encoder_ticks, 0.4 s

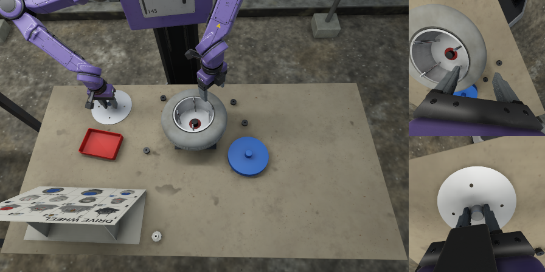R joints 44 85 106 132 -90 -83 -99, 334 -313 20, 0 0 -100, 13 99 0, 33. L joints 151 9 26 115 -15 -52 92, 438 127 196, 0 0 -100, -62 79 0, 76. Torso joints 730. Base. Camera 968 67 957, -42 1 -91, 11 99 -3
2547,3019,3252,3544,1026,1102,921,33,3766,2152,2339,3360,1878,1457,3094,76,730,0,0,2048

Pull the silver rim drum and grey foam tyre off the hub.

2552,3024,3254,3550,1036,1096,922,50,3766,2153,2339,3361,1878,1457,3094,76,730,0,0,2048
